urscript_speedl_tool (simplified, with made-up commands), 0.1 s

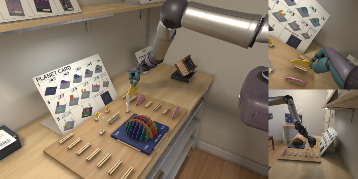R 2 509 1008, -9 99 6, -77 -11 63, 0, tips 15 39 124, 18 51 125, 6 44 68, -10 40 60, -21 39 55. Base. Camera 632, 1 48 88, 100 -1 0

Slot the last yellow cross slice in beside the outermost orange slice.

speedl(in_tool([0.118, -0.061, -0.244, 0.06, 0.13, -0.65]), a=5)
rq_move(255)
set_thumb([0.000, 0.000, 0.000])
set_index([0.000, 0.000, 0.000])
set_middle([0.000, 0.000, 0.000])
set_ring([0.000, 0.000, 0.000])
set_little([0.000, 0.000, 0.000])
set_base([0.000, 0.000, 0.00])
